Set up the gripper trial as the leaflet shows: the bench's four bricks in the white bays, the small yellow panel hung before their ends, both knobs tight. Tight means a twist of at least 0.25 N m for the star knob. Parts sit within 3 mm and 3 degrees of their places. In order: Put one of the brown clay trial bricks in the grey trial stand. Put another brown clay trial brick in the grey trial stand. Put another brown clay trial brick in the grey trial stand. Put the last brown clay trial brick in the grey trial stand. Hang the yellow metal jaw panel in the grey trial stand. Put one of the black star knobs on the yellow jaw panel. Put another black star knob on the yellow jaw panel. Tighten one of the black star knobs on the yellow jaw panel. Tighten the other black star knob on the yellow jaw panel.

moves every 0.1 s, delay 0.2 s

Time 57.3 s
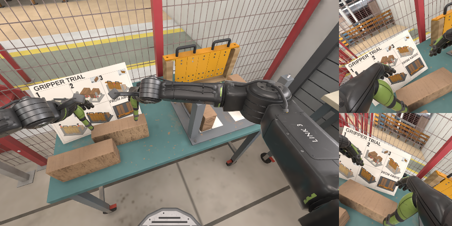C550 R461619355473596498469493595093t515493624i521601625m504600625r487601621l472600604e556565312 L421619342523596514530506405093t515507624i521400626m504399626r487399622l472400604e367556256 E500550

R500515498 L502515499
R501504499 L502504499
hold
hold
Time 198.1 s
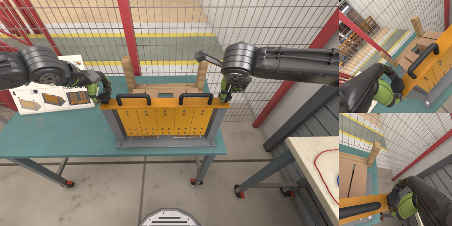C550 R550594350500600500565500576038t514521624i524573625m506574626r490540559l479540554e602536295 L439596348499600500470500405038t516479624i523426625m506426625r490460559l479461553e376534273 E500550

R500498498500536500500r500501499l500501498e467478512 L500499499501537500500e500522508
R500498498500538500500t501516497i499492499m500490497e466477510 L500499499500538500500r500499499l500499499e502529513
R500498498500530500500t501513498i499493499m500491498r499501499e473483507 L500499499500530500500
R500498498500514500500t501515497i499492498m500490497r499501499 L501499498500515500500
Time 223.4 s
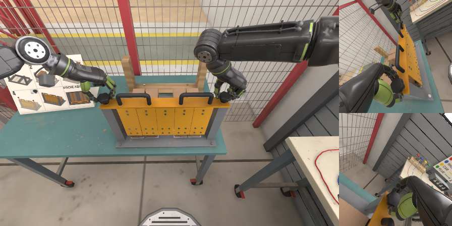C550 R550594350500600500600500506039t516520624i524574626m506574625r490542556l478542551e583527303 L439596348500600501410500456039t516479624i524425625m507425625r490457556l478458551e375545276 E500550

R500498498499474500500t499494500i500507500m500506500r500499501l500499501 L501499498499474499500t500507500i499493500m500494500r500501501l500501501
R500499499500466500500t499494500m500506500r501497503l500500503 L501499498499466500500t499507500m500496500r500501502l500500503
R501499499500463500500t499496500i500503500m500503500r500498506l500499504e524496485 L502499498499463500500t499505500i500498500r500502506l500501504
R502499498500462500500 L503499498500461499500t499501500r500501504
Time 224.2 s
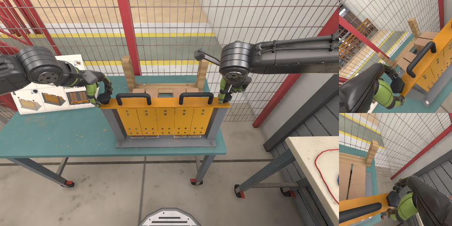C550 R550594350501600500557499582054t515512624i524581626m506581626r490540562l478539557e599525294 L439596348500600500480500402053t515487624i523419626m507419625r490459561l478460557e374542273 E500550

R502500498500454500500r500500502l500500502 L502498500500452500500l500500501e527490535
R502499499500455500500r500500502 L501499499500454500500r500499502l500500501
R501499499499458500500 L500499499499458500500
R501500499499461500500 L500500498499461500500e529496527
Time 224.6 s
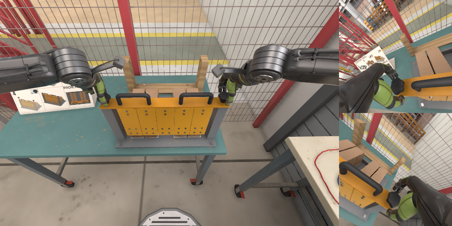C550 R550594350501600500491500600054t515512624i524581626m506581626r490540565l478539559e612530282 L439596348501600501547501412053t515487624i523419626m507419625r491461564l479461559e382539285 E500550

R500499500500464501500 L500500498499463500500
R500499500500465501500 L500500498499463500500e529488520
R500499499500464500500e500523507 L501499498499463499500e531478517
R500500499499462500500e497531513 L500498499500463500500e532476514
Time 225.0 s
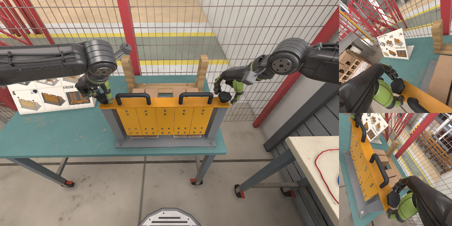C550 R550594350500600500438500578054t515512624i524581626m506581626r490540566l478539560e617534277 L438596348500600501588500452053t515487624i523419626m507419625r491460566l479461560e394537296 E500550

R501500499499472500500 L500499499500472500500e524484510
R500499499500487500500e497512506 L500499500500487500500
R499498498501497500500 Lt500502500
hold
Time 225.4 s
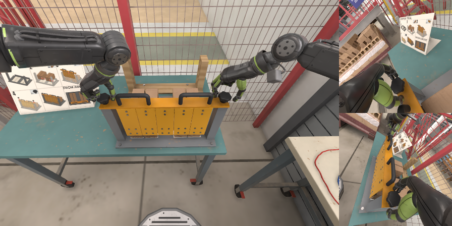C550 R550594350500600500410500543054t515512624i524581626m506581626r490540566l478539560e616544280 L438596348500600501600500497052t515486624i523419626m507419625r491460566l479461560e405528301 E500550

hold
hold
R500500500500502500500t500507500i500493500m500493500 L500499499500502500500t500493500i500507500m500507500
R499500500500505500500t500503500i500499500m500499500 L500499499500505500500t500498500i500501500m500501500
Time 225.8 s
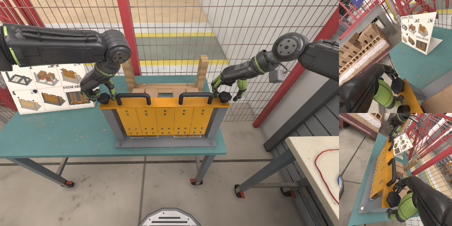C550 R550593349500600500409500542054t515512624i524581626m506581626r490540566l478539560e617545280 L439596348500600500600500497053t515487624i523419626m507419625r491460566l479461560e406528302 E500550

R499499499500510500500t500509499i500496499m500496499r500501499l501500498 L499499499500510500500t500491499i500504499m500504499r499500499l500500499
R499498498500517500500t500504500i500493500m500495500r500501500l501500500 L499499499500517500500t501484498i500507499m500507499r500500497l501500497
R499498498501526500500i500494500m500495500 L499499498500527500500t501480496i499510499m499510498r500500497e487495490
R499497498501533500500i500499500m501500500r500500501 L499499498500534500500i499509499r500500497
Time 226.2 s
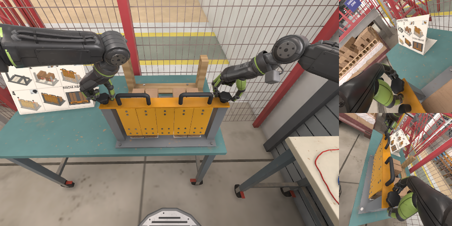C550 R550594350500600500417500556042t515519624i524575626m506576625r490540565l479539559e617544279 L439596348500600500598500481041t515479624i524424625m507424625r490460564l479461558e404527300 E500550

R499498498501537500500t501509499i499498499m500497499r500500499l500500499 L499499499501537500500t501481496i499511499m500510498r500500497l500500497
R499498499500539500500t502516497i498493498m500492497r500500497l500500497 L499499499501538500500i499511498
R499498500500539500500t502519496i498490498m500490497l501500497 L499499499500539501500r500500497e473502477
R499497500501541500500t502517496m500490497r500500497 L499499500500541501500t500486497i500508498m500507498r500499497l501499498
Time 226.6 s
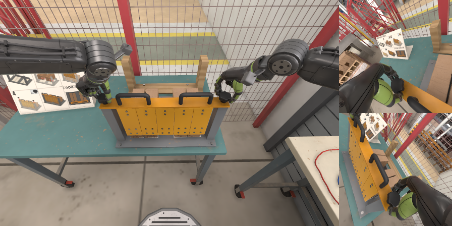C550 R550594349500600500451500587040t515521624i524575626m506576626r490541565l479539559e619542277 L439596348500600500579500439039t516479624i523425626m506425625r490460561l479461555e397527295 E500550

R499497500501547501500t502519495i499488498m500489497r500500497l501501497 L499499499500546500500t499487497i500507499m500506498l501499498
R499497500501550501500e473489529 L499499499501549500500t500486497r500499498l500499498e469513467
R499497500501547500500r500500497l500500498 L499499499501546500500r499499498
R500497500501543500500i498489498r500500497l500500498 L500499499501543500500t500483497i499508499m500507499l500499499
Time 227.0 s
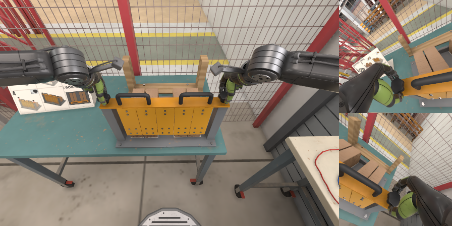C550 R550594350500600499514501599038t515521624i524574625m506575625r490540561l479540555e614539283 L439596348500600499525499403039t515479624i524425625m506425625r491459558l479460553e383530283 E500550

R500497499501541500500e470496525 L500499499500541501500t500481496i499509499m500508498r499499499l500499499
R500497499501538500500 L500499499500537501500t501480495i499509498m500509498r500498499
R500497499500536500500t503519496r500501498l500501498e470492519 L500499499501536500500i499510498
R500497499500536500500e469482515 L500499500501536500500e498514502
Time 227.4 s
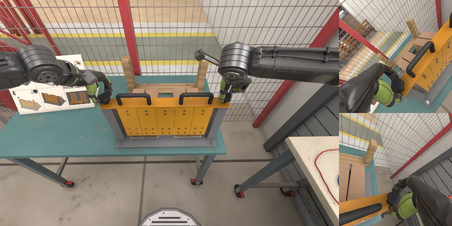C550 R550594350500600500571500571038t514521624i524574626m506575625r490540558l479540553e602536295 L439596348499600499463499407039t515479624i524425626m506426625r490458556l478459551e376534273 E500550

R501498499500537500500e466476512 L501499500501537500500e500521509
R501498498500537500500r499501499l500501499e466477510 L501499499500538500500e504525514
R501497498500529500500e473484507 L501499498500530500500
R501497499500514500500 L501499498500515500500e503510507
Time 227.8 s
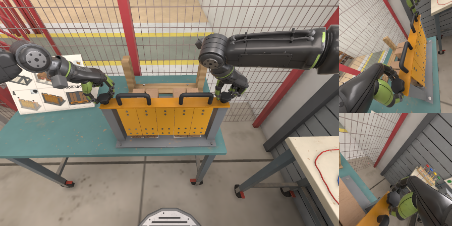C550 R550594350500600500597500523038t515521624i524574626m506575625r490541557l479541551e589530302 L439596348500600500420500440038t516479624i524425625m506426625r490457556l478459551e374540273 E500550

R501497498r500502499
hold
Lt498483496i499509499m500507498
Lt499481495i499510498m500508497
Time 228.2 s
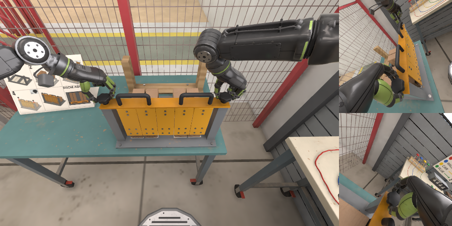C550 R550594349500600500600500504038t516521624i524574626m506575625r490543556l478542551e582526303 L439596348500600501410501457038t516479624i524425625m506426625r490457556l478459551e375545276 E500550

hold
L502498497m500509497
hold
hold
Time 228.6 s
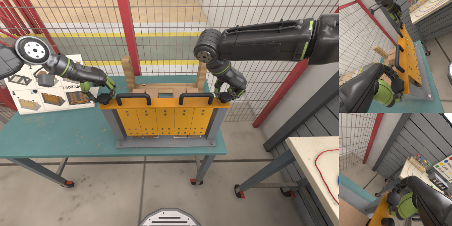C550 R550594349500600500600500504038t516521624i524574626m506575625r490543556l478542551e582526303 L439596348500600500410500457038t515479624i524426625m506426625r490457556l478459551e375545276 E500550

R501498498501498500500t501515497i499492498m500492498 L502498498500498500500t501485497i499507499m500507498
R501498498501496500500t500505499i500497499m500497499 L502498498500495500500t500495500i500502500m500502500
R500498498500490499500t500499500i500501500m500501500 L502498498500490500500t500501500i500499500m500499500
R500498499500483499500t499497500i500503500m500503500 L501499498500484500500t501503500i500497500m500497500
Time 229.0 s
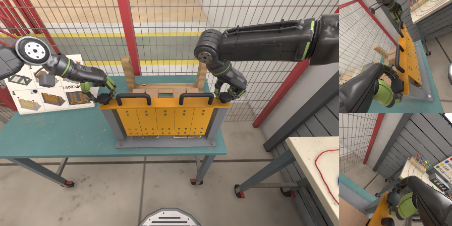C550 R550594349500600500600500506038t516521624i524574626m506575625r490543556l478542551e583526303 L439596347500600500411500455039t514479624i524426625m506426625r490457556l478459551e375545276 E500550

R501498499500474500500t499495500i500505500m500505500 L501499498500474500500t502504500i500495500m500495500
R501498499500466500500t499492500i499506500m500506500r500498504l500499504e521494487 L500499499500466500500t502507500i500494500m500494500r500502504l500501501
R501499499500462500500t499494500i499504500m500503500l500499503 L501499499500463500500t501505500i500497500r500501504l500502505
R501499499499461500500i499501500r500498507l501498506 L502499499500461499500m500499500r500502507l500501504
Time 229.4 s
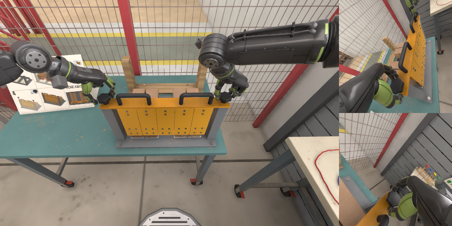C550 R550594350500600500593500537047t516517624i525579626m506580625r490543556l478541551e587525301 L439596347500600500429500430047t514483624i524422625m507421625r490457556l478459551e374544273 E500550

R501500499499462500500m500499500r500499504l500499503 L502499499501461499500l500501503
R501500499500460500500r500500504l500500502e531504478 L502498500501459500500r500500503l500500502
R501499498500455500500r500500502l500500502 L502498500500454500500r500500502
R502499498500452500500r500500502 L502498500500451499500r500500502l501500502
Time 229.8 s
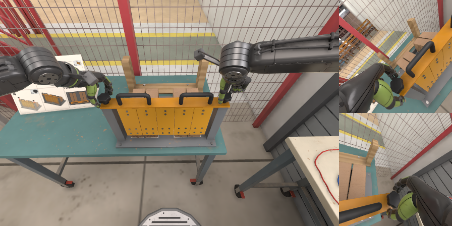C550 R550594350501600500551500586054t515512624i524581626m506581625r490541563l478540556e602525291 L439597348500600500486500401053t515487624i524420625m507419625r490459563l478461556e375542275 E500550

R502499498500453500500r500500502e530513473 L502498499500452499500
R502500499500455500500l501500502 L501499499499454500500r500500502l500500502
R501500499499458500500r500499501 L500500499499457500500l500500502e531493532
R501500499499462500500 L500500499499461500500
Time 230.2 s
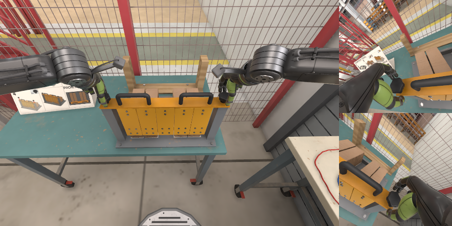C550 R550594350501600500482500598054t515512624i524581626m506581625r490541565l478539559e614530280 L439596348501600501554500416053t515488624i524420625m507419625r490459565l479461558e385539289 E500550

R500499499499465501500 L500499498499464500500e527496523
R500499499500464501500e505521501 L500500498499464500500e529489520
R500499500500463500500e502531507 L500499499499463500500e530480517
R501500499500463499500e497533513 L500499499500463500500e531478514
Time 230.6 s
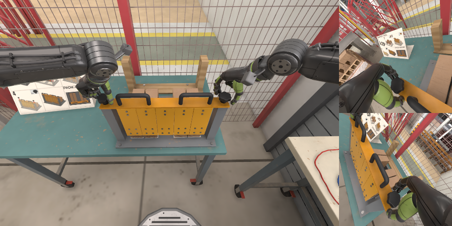C550 R550594350500600500438501578054t515512624i524581626m506581625r490540566l479539560e617533277 L439596348500600500588500452053t515488624i524420625m507419625r490459566l478461560e394538296 E500550

R500500499500472500500 L500498499500472500500e523483509
R499500498500487501500 L500499499500487499500
Lt502502500
hold
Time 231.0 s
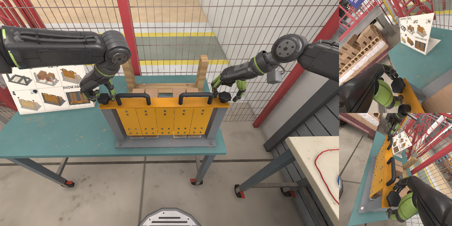C550 R550594350500600500410500543054t515512624i524581626m506581625r490540566l479539560e616544280 L439596348500600500600500496051t514486624i524420625m507419625r490459566l478461560e405529301 E500550

Lt501502500
hold
R500499500 Lt500502500
L500500500
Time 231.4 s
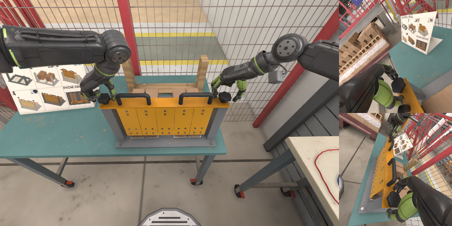C550 R550594349500600500409500542054t515512624i524581626m506581625r490540566l479539560e617544280 L439596348500600500600500497052t516486624i524420625m507419625r490459566l478461560e406529302 E500550

Lt500503500
hold
hold
R500499499500502499500t500507500i500493500m500493500 L500500499500502501500t500494500i500507500m500507500
R500499499500505499500t500503500i500499500m500499500 L500500499500505501500t500498500i500501500m500501500
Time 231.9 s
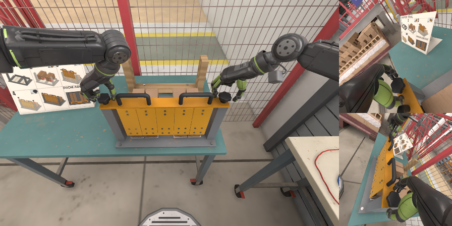C550 R550594350500600500409500542054t515512624i524581626m506581625r490540566l479539560e617544281 L439596348501600500600499497052t515487624i524420625m506419625r490459566l478461560e406529302 E500550

R500498499500510500500t501509499i500496499m500496499r500500499l500500499 L500499499500511501500t500491499i500504499m500504499r500500498l500500499
R500498498501517500500t500504500i500494500m500495500r500501500l500499500 L499498499500517500500t501485498i499507499m500506498r500500497l501500497
R499498498501526500500i500495500m500495500 L499498499500526500500t501480496i499510499m499510498r500500497
R499498498501534500500t500499500i500501500m501500500r500500501 L499498499501534500500i499510499r500500497l501499497e481495485
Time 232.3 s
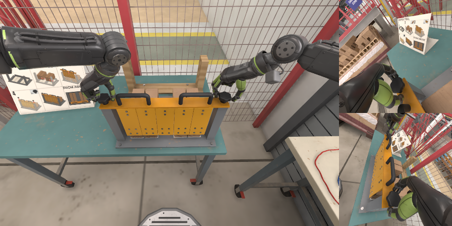C550 R550594350500600500413500549046t515517624i524578625m506578625r490540566l479539559e617544280 L439597348500600500599500488045t516483624i524422625m507422625r490459566l478461559e405529301 E500550

R499498499501537501500t501508499i499498499m500497499r500500499l500501499 L499498499501537500500t501483496i499512498m500509498r500500497
R499498499501538501500t502516497i499494499m500493498r500500497l501500497e497498504 L499498499501538501500t501482496r500500497l500500498
R499498500500539501500t502519496i499490498m499490497l501500497 L500499499500539501500r500500497l500500498
R499498500500542501500m499489497r500500497l501501497 L500499500500541500500l500500498
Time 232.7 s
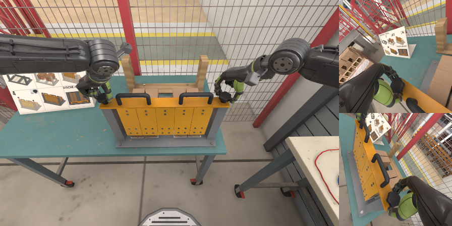C550 R550594350500600500445500583041t515520624i524576625m507576625r490540566l479539559e619540277 L439596348500600500583500445038t516478624i523424625m506425625r490459562l479460556e396528295 E500550

R499498500501547500500t502519496i499490498m499488497r500500497l501501497e479491524 L500498500500547500500t501482496r500499497l500499498e468510468
R499497500501550500500m500489497 L499498499501550500500
R500497500501547500500r500500497l500500498 L500498499501547500500
R500498500501544500500t501519496l500500498e468492529 L500499499501544501500i499510498r499499498l500499498e483509477
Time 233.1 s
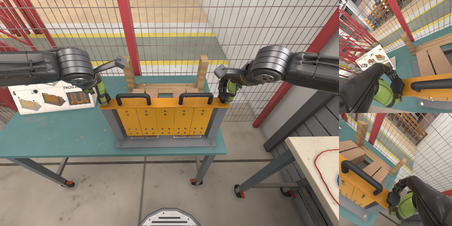C550 R550595350500600500505500600038t515521624i524574625m506575625r490540562l479540556e614539283 L439597348500600499534499406038t515479624i523425625m506425625r490459559l479460553e383531284 E500550

R500498499501541500500r500501497l500500498 L501499499501540501500
R501498499500539500500 L501498499501538500500
R501498499500537500500l500501499e470492519 L501498499501537500500
R501498499500537500500r499501498l500501499e468481515 L501498499501537500500
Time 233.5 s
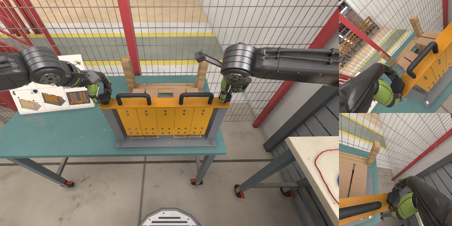C550 R550594350500600500571499571038t514522624i524574625m507575625r490541558l479540553e599537297 L439597348499600500462499407038t515479624i523425625m506426625r490458556l478458551e375536272 E500550

R501498498500537500500t502513497i499494499m499492498e466477512 L501498499501537500500e501519509
R501498498500537500500l500501499e466478510 L501498499501537501500e504527514
R501498498501528500500i499493499m500491498r500501499e474484507 L501498499501529500500
Rt501516497i499491499
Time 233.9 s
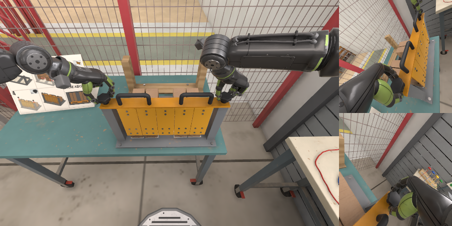C550 R550594350500600500596500529038t515521624i524574625m507575625r490542556l479541552e588530302 L439596348500600500423500436038t515479624i523425625m506426625r490458556l478458551e375540273 E500550

R501498498500502500500t500513497i499492499 L502498498500504500500
Rr500501500
Rt500516496i499491498m499490497
Rt501517496 Lt500482496i500509499r500499500
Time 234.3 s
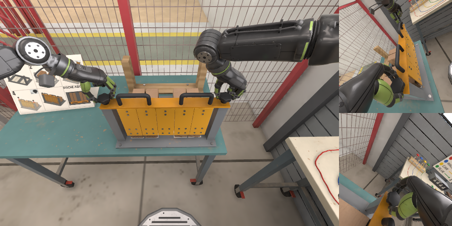C550 R550594349500600500600500504039t515521624i524574625m507575626r490543556l478542551e582526303 L439597348500600500409500458038t516479624i523425625m506426625r490458556l478458551e376545276 E500550

R501498498500499500500t500508499i500496500m500495499 L501498498500499500500t500491498i500504499m500503499
R501498498500497500500t500499500i500501500m501500500r500499500 L501499498500497500500t500501500i499500500m500499500r500501500
R501498498500492500500t500497500i500503500m500502500 L501499498500492500500t500503500i499498500m500498500r500501500
R501499499500486500500t500496500i500504500m500504500 L501499498500486500500t500504500i500496500m500496500
R501499499500477500500t499493500i500506500m500506500r500499502l500499501 L501499498500477500500t501507500i500494500m500494500r500501502l500501502
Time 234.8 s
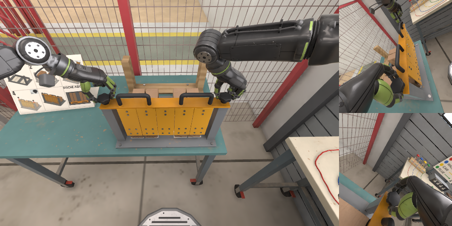C550 R550594349500600500600500506040t516521624i524575626m507576626r490543556l478542551e583526303 L439597348500600500410500456040t515480624i524424625m506425625r490458556l478458551e376545276 E500550

R501499499500469500500i500504500m500504500r500497503l500499503 L501499499500468500500t500506500m500496500r500501503l500501503
R501499499500464500500r500499506l501497504e522495486 L501499498500464500500i500499500r500501507l501502506
R501500499500462500500m499500499r500499504l501499505 L502499498500462500500l500501504
R501499499500462500500r500500503 L502499499500461500500r500500504l500500503e503499506
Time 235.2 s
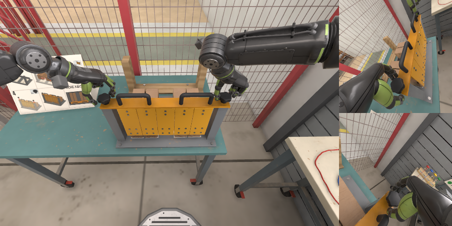C550 R550594350501600500593500538052t515514624i524581626m507581626r490541558l478541552e588525300 L439597348500600500430500429052t516486624i523419625m506419625r490459558l478459552e374543273 E500550

R501499499500460500500m500499500r500500502l500499503 L502498500500460499500r500500502l500500502
R501499499500456500500r500500502l500500502e534506475 L501498500500456499500r500500502
R501499498499453500500r500500502l500500502 L501499499500452500500r500500502
R502499498499453500500r500500502 L502499499500451500500t500499500l501500501
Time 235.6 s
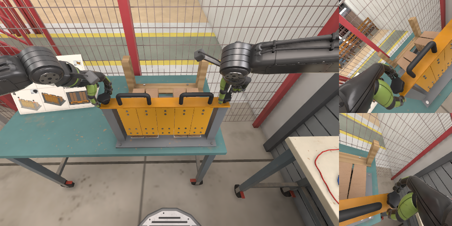C550 R550594350501600500555500583054t515513624i524581626m506581625r490540563l479539557e601525292 L439597348500600500481500402054t515488624i523419625m506419625r490460564l478460557e375542275 E500550

R502500499500455500500r500500502 L502499499500453500500r500500501
R502500499500457500500e518510481 L501499499500456500500e531492533
R501500499499461500500 L500500499499460500500l500501501
R500499499499463501500 L499499499499463500500
